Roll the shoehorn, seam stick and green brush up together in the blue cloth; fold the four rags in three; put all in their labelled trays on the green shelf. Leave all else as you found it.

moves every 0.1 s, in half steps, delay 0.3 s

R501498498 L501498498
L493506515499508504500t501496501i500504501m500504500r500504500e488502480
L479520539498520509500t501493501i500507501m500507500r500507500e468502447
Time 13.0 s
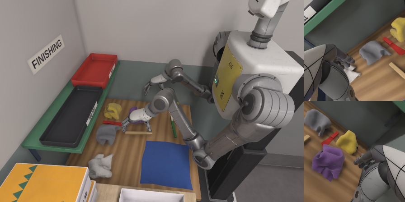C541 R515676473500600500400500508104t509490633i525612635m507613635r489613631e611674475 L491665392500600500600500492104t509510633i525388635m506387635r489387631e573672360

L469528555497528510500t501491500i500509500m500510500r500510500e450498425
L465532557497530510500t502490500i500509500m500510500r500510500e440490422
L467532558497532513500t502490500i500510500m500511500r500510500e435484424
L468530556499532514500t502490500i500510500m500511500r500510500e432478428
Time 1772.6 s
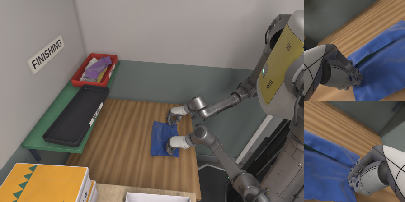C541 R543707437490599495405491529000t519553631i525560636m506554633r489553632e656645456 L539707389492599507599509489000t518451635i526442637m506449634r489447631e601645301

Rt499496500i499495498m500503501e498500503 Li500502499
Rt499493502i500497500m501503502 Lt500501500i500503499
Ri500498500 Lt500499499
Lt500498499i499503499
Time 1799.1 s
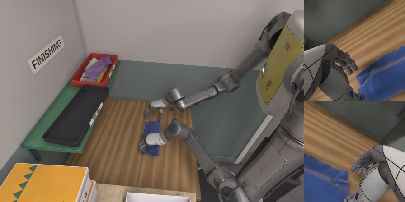C541 R514701443494600493403496526057t513515634i525587635m507587635r489588631e626642464 L510701387497600507600503494055t513485634i525413635m507413635r489413632e581643305

Lt500502500
hold
R503500500
R502506497500498500500 L503506500
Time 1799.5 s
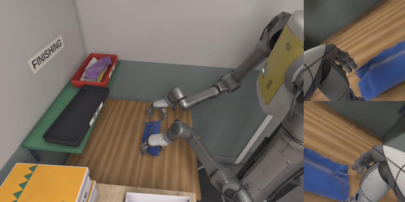C541 R518701444497600493403499526068t512509634i525593635m507593635r488594631e628642465 L513701386499600506600501494067t512491634i525407635m507407635r489406632e583644304

R502514494502496501500 L503514502t500499500
R501518493502494501500 L503518502
R502518494t500501500i500499500r500499500 L503516502m500501500r500501500
R502516497501496498500 L502516501
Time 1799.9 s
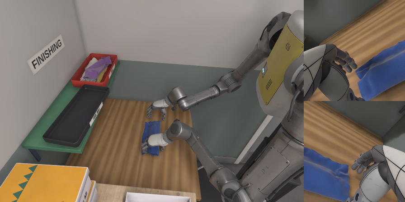C541 R518702444498600493403499525069t512509634i525593635m507593635r488594631e628642465 L513701386500600506600501494069t512492634i525407635m507407635r489406632e583644304

R502514497503496500500e491496505 L502514501
R501512498502496501500e492496504 L503514500
R501512498e496498499 L503514500
R501512498 L501512498
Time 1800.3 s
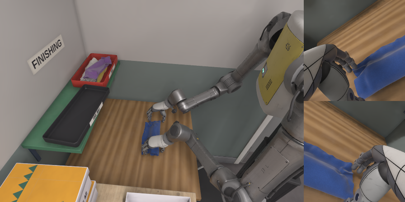C541 R518705443498600494403499523068t512509634i525593635m507593635r488594631e628642464 L514705387500600506600501494068t512492634i525407635m507407635r489406632e583644306

R501512498 L501510498
R501510498 L501510498
R501510498 L501510498e492500501
R502508501 L501508498
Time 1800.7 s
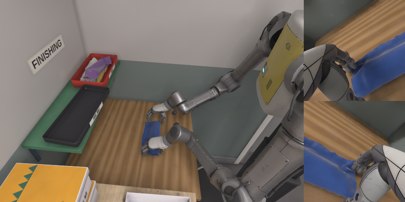C541 R518708442498600495402499520067t512509634i525593635m507593635r488593631e627642464 L514708387500600506600501494068t512491634i525407635m507408635r489407632e583644306

R500506500 L501506498
L503504500
R501500498
hold
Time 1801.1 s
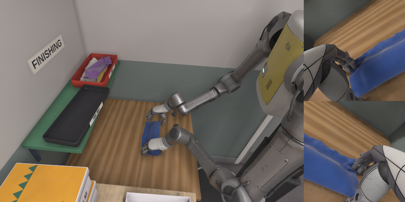C541 R518711442498600495402499520067t512509634i525593635m507593635r488593631e627642463 L514711387499600506600501494068t512491634i525407635m507408635r489407632e583644306

hold
Rr500497500 Lt500498500i500501500r500503500
Rt500511500i499494500m500497500r500494500 Lt500492500i499504500m500502500r500506500
R503500500t501522497i499487499m500493499 Lt500498500i500502500r500501500
Rt502530495i499483499m500490499r500496500 Lt500497500i500504500m500505500r500502500
